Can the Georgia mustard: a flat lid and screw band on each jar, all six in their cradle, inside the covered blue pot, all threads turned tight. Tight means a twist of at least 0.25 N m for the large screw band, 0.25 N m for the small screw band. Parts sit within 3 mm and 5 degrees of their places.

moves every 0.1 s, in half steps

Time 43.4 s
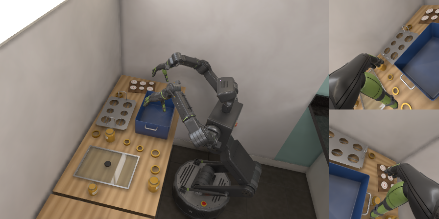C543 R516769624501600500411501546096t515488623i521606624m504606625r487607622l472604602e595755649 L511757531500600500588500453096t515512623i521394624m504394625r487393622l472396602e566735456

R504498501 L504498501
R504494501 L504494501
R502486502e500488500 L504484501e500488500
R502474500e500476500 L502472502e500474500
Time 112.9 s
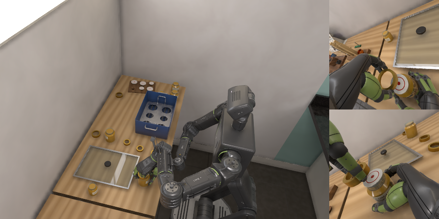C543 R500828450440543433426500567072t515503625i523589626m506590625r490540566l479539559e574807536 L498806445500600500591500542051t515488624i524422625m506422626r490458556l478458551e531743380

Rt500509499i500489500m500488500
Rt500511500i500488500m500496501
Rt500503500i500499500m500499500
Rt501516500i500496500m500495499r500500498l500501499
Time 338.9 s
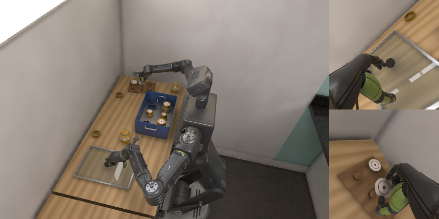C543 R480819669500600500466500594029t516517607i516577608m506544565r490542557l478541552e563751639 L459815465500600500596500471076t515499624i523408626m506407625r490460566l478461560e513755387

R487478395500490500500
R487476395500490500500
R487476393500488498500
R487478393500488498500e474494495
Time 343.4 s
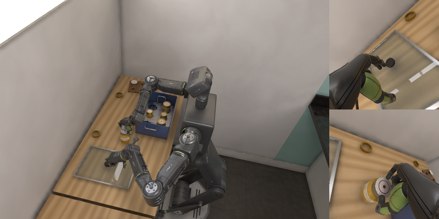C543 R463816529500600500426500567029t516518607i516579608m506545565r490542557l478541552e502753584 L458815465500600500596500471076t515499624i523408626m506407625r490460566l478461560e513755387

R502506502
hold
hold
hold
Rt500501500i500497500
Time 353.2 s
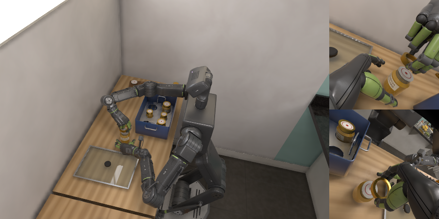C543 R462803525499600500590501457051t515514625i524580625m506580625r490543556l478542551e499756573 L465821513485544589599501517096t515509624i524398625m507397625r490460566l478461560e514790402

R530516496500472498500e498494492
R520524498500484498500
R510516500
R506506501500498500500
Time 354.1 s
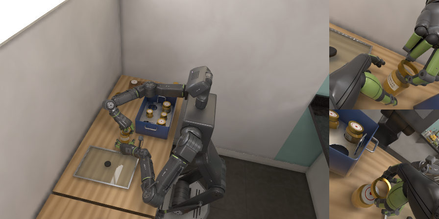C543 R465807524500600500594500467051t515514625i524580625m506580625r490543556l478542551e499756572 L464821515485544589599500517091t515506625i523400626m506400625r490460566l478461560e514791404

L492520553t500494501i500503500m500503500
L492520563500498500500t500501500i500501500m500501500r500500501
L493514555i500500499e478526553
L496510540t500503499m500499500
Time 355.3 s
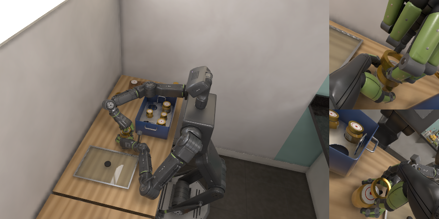C543 R465807524500600500594500467051t515514625i524580625m506580625r490543556l478542551e499756572 L462826529484543589598500518067t515494624i523413625m506412625r490460566l479461560e509799417

Lt500489500i500512500m500512500
Rt503531493i499484498 Lt500499500i500501500m500501500
Lt500489500i500503500m500503499r500500498l500500499
Lt501476498i499508500m500508498r500500497l500500497
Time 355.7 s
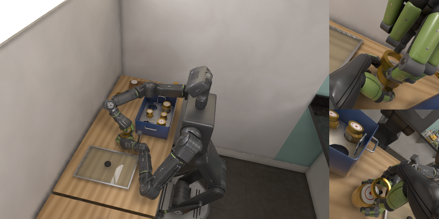C543 R465807524500600500594500467051t516514625i524580626m506580625r490543556l478542551e499756572 L462826529484543589598500518063t515492625i524415625m507414625r490460566l479461559e509799417

Lt502467495i499514499m499514497r500500497
Li499515499m499515497r500500497l500500497
Lt502469494i499517498m500516497r500500497
Lr500500497l501499498
Lm500516497r500500497l501499498
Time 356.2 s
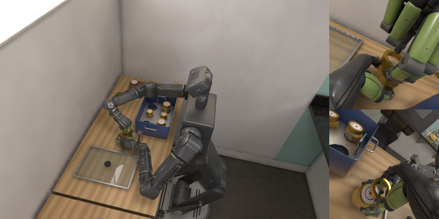C543 R465807524500600500594500467051t516514625i524580626m506580625r490543556l478542551e499756572 L462826529484543589598500518061t515491624i524416625m507414625r490460561l479460555e509799417

R502498502
R500498508 Lr500499497l500500498
R495500515
R492502520 Ll500500498
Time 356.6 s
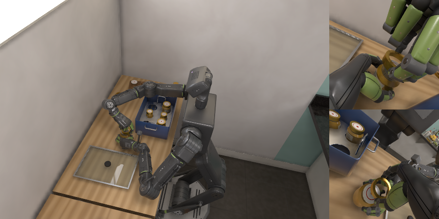C543 R464808526500600500594500467051t516514625i524580626m506580625r490543556l478542551e499756572 L462826529484543589598500518061t515491624i524416625m507414625r491460558l479460553e509799417

R494502520500500502500
R501504514504500511500 Lr499499499l500499499
R511506506508500521500
R515508501509500525500
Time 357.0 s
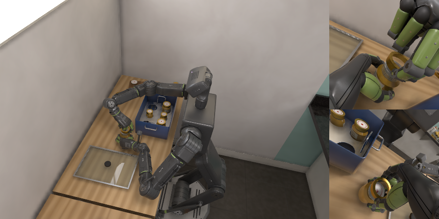C543 R463809528492600503594508467051t516514625i524580626m506580625r490543556l478542551e500756577 L462826529484543589598500518061t515491624i524416625m507414625r490459557l479459552e509799417

R512510500507500523500 Lr500499499l500499499
R506510501505500515500
R502508502
R496504503
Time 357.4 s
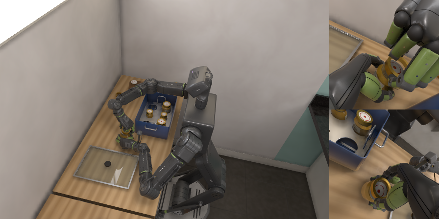C543 R464811528481598507593520468051t516514625i524580626m506580625r490543556l478542551e501756581 L462826529484543589598500518061t515491624i524416625m507414625r490458556l478458551e509799417

R493502504
R493502504496500493500
R495502503493500483500
R497504505492500479500
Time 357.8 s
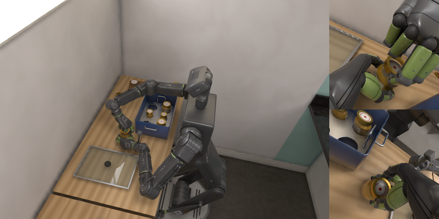C543 R462812529487599504594513468051t516514625i524581626m506580625r490543556l478542551e501757578 L462826529484543589598500518061t515491624i524416625m507414625r490458556l478458551e509799417

R499504504492500481500
R500506502495500485500
R502506502498500490500
R504504501499500496500
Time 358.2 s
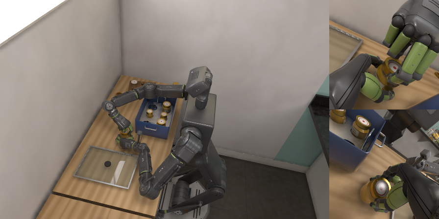C543 R462814529499600500594501467051t516514625i524580626m506579625r490543556l478542551e500759572 L462826529484543589598500518061t515491624i524416625m507414625r490458556l478458551e509799417

Lt503469494i498516498r500499500
R505500503500500500500
hold
R503498504500502500500
R503500504500518500500e500500512
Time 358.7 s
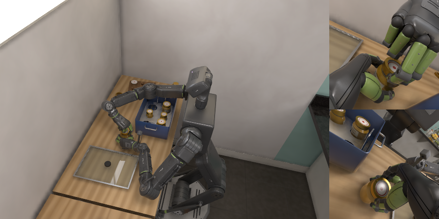C543 R462814529500600500594500467051t515514625i524580626m506579625r490543556l478542551e500759572 L462826529484543589598500518061t515491624i523416625m506414625r490457556l478458551e509800417

R503500504500540500500
R503500504500564500500
R503500504500582500500e525514583
R503500504500596502500
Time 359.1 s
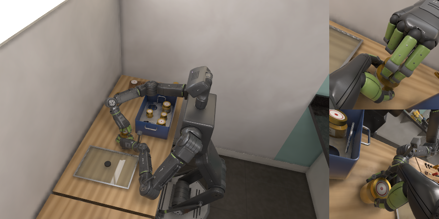C543 R462814529500600500572500431051t515514625i524580626m506579625r490543556l478542551e503761584 L462826529484543589598500517061t515491624i523416625m506414625r490457556l478458551e509799417

R503502504500602502500
R504502501498604500500e548506594
R504502499498604500500
R504502499500596500500
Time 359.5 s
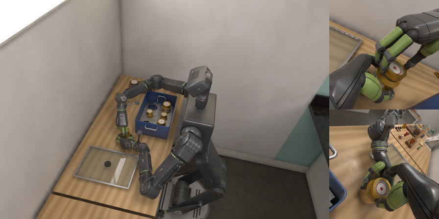C543 R462814529500600501506501400051t515513625i524580626m506579625r490543556l478542551e512762603 L462826529484543589598500517061t515491624i523416625m506414625r490457556l478458551e509799417

R504502497500588500500
R502502498498584502500
R502502498498580502500
R502502498500578500500e508500511
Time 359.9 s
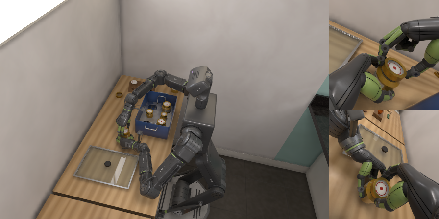C543 R462814529500600500447500415051t515513625i524580626m506579625r490543556l478542551e517758612 L462826529484543589598500517061t515491624i523416625m506414625r490457556l478458551e509799417

R502502498500580500500
R502502498500584502500
R502502498500588502500t504532492m499485496
R500502498500596502500
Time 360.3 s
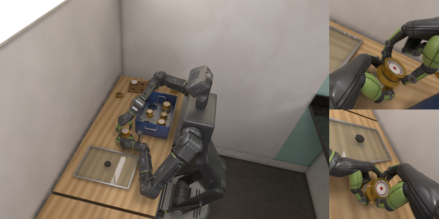C543 R462814529500600500408500460051t515513625i524580626m506579625r490543556l478542551e516761609 L462826529484544589598500517061t515491624i523416625m506415625r490457556l478458551e509799417

R499502496500602502500
R501500496500604502500e458522423
R502500498500606502500
R502500498500604500500e461510410
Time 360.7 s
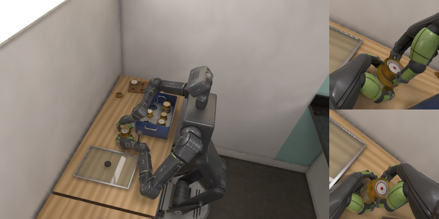C543 R462814529500600499406500533051t516513624i524580626m505579625r490543556l478542551e508767595 L462826529484544589598500518061t515491624i523416625m506414625r490457556l478458551e509799417

R502500498500604500500e460478412
R502500498502604502500e460450414
R502500500502600502500e467444419
R500500500502590500500e478452431
